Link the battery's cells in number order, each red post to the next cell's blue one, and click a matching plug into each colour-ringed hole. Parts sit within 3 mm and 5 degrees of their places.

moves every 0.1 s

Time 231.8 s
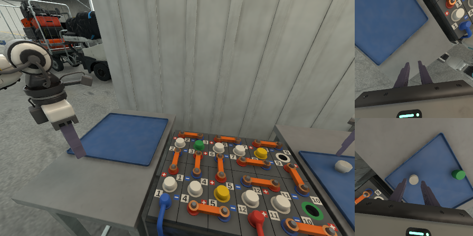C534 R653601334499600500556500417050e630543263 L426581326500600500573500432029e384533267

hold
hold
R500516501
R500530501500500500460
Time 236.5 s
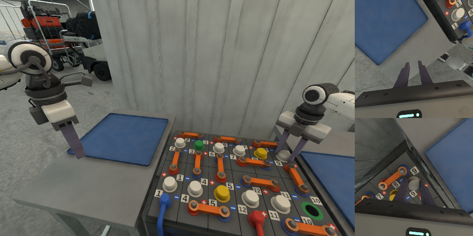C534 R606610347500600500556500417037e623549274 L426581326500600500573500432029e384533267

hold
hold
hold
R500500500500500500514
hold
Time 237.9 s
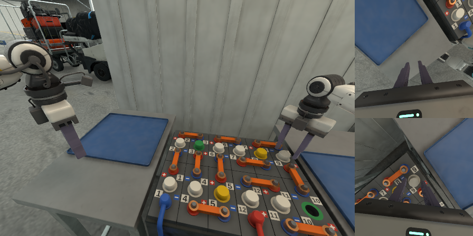C534 R605604347500600500556500417051e623548274 L426581326500600500573500432029e384533267

hold
R500500500500500500464
hold
hold
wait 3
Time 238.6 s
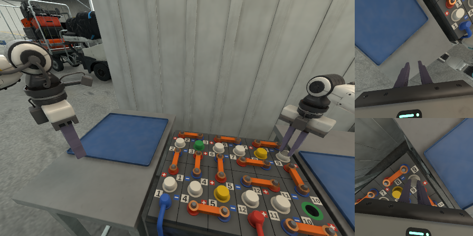C534 R605604347500600500556500417015e623548274 L426581326500600500573500432029e384533267

R500501500
R500506500
R500511500
R500509500e501498499
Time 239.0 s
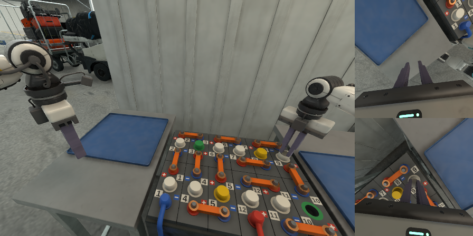C534 R605605347500600501556500417015e623548274 L426581326500600500573500432029e384533267

Re500499501
hold
hold
R500517500
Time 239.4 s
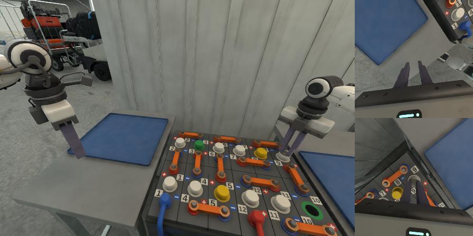C534 R606605347500600500555500417015e623547275 L426581326500600500573500432029e384533267

R500525500
R500526500
hold
hold
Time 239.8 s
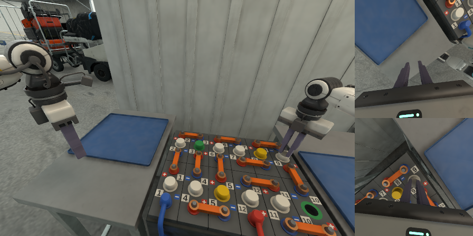C533 R606606348500600501555501417015e624548275 L427581326500600500573500431029e385533268

hold
R500510500
R500497500
R500494500
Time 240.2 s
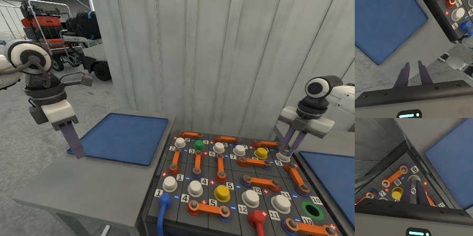C534 R605605347500600499556499417015e623547274 L426581326500600500573500432029e384533267

hold
hold
hold
hold
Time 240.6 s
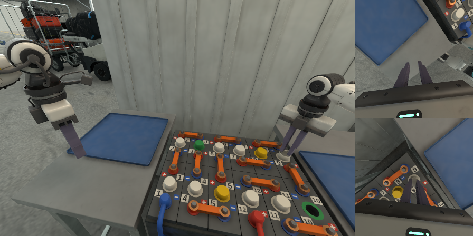C534 R605604347500600500556500417015e623547274 L426581326500600500573500431029e384533267

hold
R505494497500500500536
R512489494
R523488489501500499500
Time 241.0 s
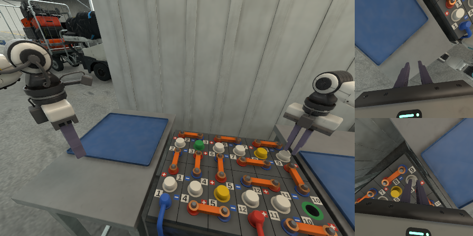C534 R609601345500600500556500417015e624546273 L426581326500600500573500432029e384533267

R534492483
R541496479501500499500
R544499478
R545500478500500498500
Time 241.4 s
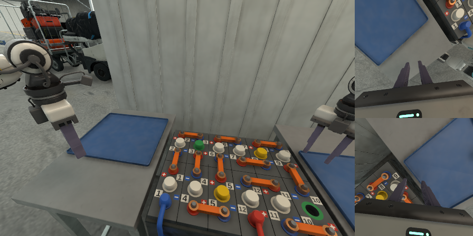C534 R627599336502600502556500417051e630545262 L426581326500600500573500432029e384533267

R545500478501500498500
R544500478501500498500
R545501477
R545501478501500498500
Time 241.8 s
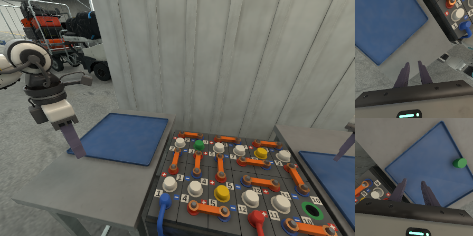C534 R646599326504600503556500417051e634543251 L426581326500600500573500432029e384533267

R545500478
R544500477501500498500
R544500478
R544500478501500498500
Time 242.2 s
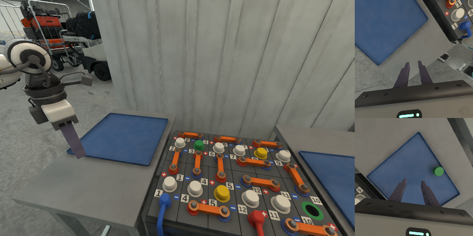C534 R666599316506600504556500417051e636541243 L426581326500600500573500432029e384533267

R544500479
R542500479500500498500
R537500482501500498500
R528500486
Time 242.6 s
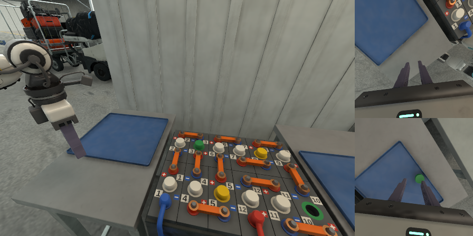C534 R683599307508600506556501417051e637540241 L426581326500600500573500432029e384533267

R520500490
R510502495
R503504499
R500504500
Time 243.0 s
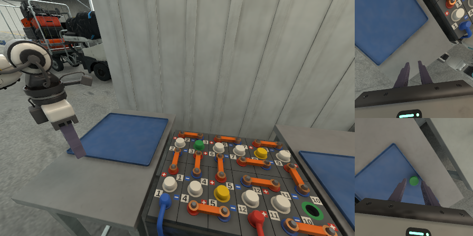C534 R686600305508599506556500417051e637540241 L426581326500600500573500432029e384533267

hold
R500500500
hold
R500503500
R500517500
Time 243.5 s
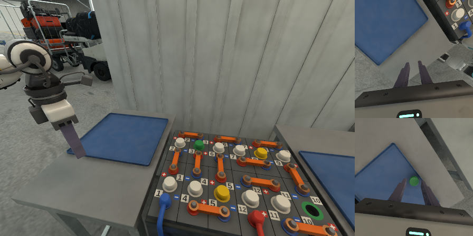C534 R686602306508599506556500417051e637540241 L426581326500600500573500432029e384533267

R500529499500500500460
R501524499500500499460
R501511500500500500460
R500503500500500500500
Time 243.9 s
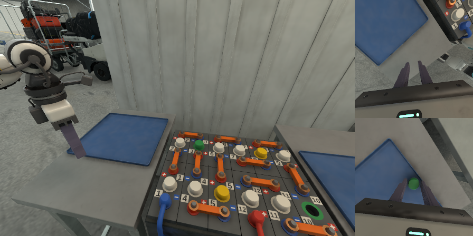C534 R687610305509599506556500417038e637541240 L426581326500600500573500431029e384533267

R499500500500500500460
R500500500500500500490
R500500500500500500490
R500500500500500500490
R500500500
hold
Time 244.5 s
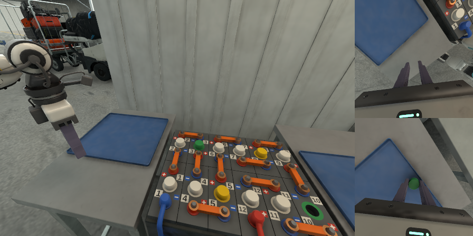C534 R686610305509599506556500417036e637540240 L426581326500600500573500432029e384533267

hold
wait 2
R500490500
R499479500
R492469499
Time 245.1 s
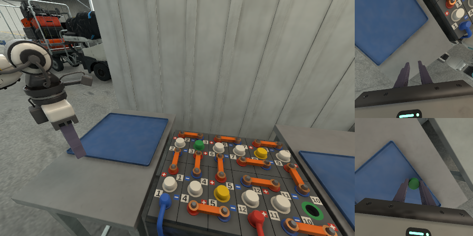C534 R686604305509599506556500417036e637540240 L426581326500600500573500432029e384533267

R481466498
R466474497e503497479
R453486496e502498474
R445495495e501498475
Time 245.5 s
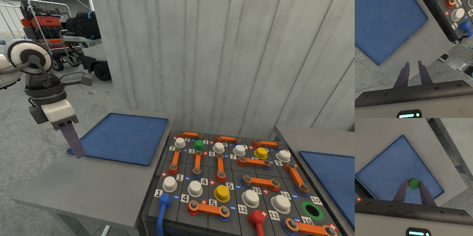C534 R670594304510599506556499417036e637539231 L426581326500600500573500432029e384533267

R443500494
R444501495
R444501495
R444501495
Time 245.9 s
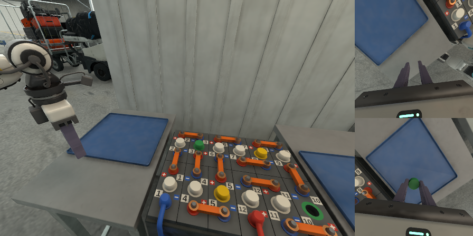C534 R646594302510599506556499417036e637537224 L426581326500600500573500432029e384533267

R443501495
R443501495
R443501496
R443501496
